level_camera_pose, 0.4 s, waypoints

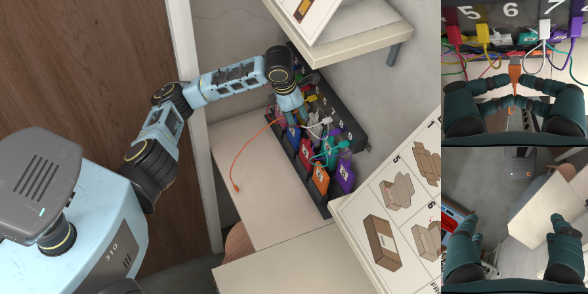R -128 675 122, 0 100 0, 49 0 87, 112, tips 19 -66 131, 19 66 131, -19 66 131, -19 -66 131. L 146 929 795, 24 96 10, 29 2 -96, 9, tips 19 12 107, 19 -13 107, -19 -6 108, -19 5 107. Base. Camera 1240, -5 80 60, 100 6 0
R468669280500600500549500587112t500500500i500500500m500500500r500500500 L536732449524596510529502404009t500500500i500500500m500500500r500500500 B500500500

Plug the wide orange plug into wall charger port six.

L519720446546588509515503401000t500488491i500518485m500516484r500484484
